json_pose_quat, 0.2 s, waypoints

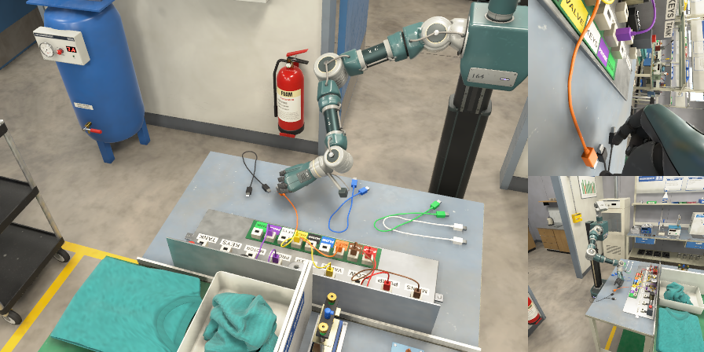R 443 -547 854, -41 -59 -70, 81 -58 1, 22, tips 15 21 125, 15 72 125, 7 43 74, -10 40 66, -21 39 59. Base. Camera 1567 -176 2003, -68 -27 -68, -32 94 -5
{"arm": {"position": [0.443, -0.547, 0.854], "rotation": [0.181, 0.821, 0.418, -0.344], "gripper": 0.022, "thumb": [0.015, 0.021, 0.125], "index": [0.015, 0.072, 0.125], "middle": [0.007, 0.043, 0.074], "ring": [-0.010, 0.040, 0.066], "little": [-0.021, 0.039, 0.059]}, "base": [0.000, 0.000, 0.000]}

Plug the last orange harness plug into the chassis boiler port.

{"arm": {"position": [0.438, -0.563, 0.842], "rotation": [0.187, 0.816, 0.420, -0.351], "middle": [0.007, 0.043, 0.073], "ring": [-0.010, 0.040, 0.065]}, "base": [0.000, 0.000, -0.001]}
